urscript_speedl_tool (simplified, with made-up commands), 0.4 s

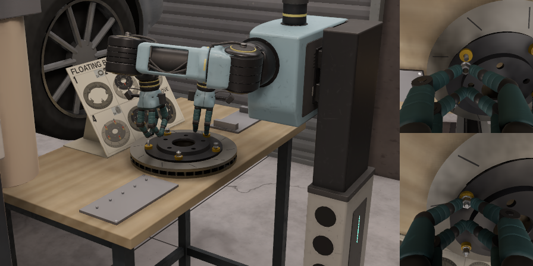R 5 634 1761, -11 99 0, -9 -1 -100, 7, tips 18 -11 130, 19 12 131, -19 5 128, -19 -5 128. L -135 603 1645, 9 100 -5, 50 0 87, 6, tips 19 10 130, 19 -12 130, -19 -4 128, -19 6 128. Base. Camera 1546, 0 35 94, 100 0 0

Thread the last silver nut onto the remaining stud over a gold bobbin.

right: speedl(in_tool([0.000, 0.000, 0.000, 0.00, 0.00, 0.00]), a=5)
right: rq_move(255)
right: set_thumb([0.000, 0.000, 0.000])
right: set_index([-0.003, 0.000, -0.003])
right: set_middle([0.000, -0.003, -0.002])
right: set_ring([0.000, 0.002, 0.000])
left: speedl(in_tool([0.000, 0.000, 0.000, 0.00, 0.00, 0.00]), a=5)
left: rq_move(255)
left: set_thumb([-0.002, 0.003, 0.003])
left: set_index([0.000, -0.004, 0.005])
left: set_middle([0.000, -0.003, 0.003])
left: set_ring([0.000, 0.000, 0.003])
set_base([0.000, 0.000, 0.000])
